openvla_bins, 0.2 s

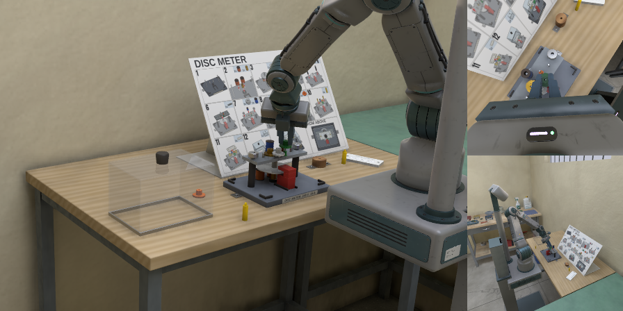R 131 -42 1750, 7 64 76, 97 13 -20, 12. Base. Camera 631, 5 -95 -31

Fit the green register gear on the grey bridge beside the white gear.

128 131 129 128 128 128 22 128 128 128
